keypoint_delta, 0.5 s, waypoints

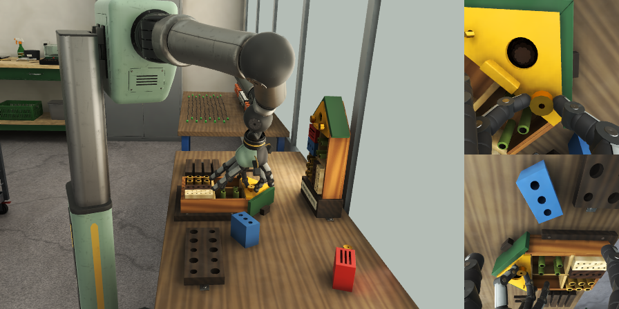R 62 477 1092, -7 95 30, -98 0 -21, 126, tips 0 -75 145, 23 103 129, 0 74 147, -23 103 129. L 90 560 1268, -4 100 3, 71 5 -70, 23, tips 0 21 145, 23 -84 143, 0 -19 146, -23 -83 143. Base. Camera 659, 1 33 94, 100 -4 0

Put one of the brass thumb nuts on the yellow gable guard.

R500500500496500498504500500t500500500i500500500m500500500r500500500 L495500495472500510548502499t500493498i500486490m500510496r500489493 B500500500
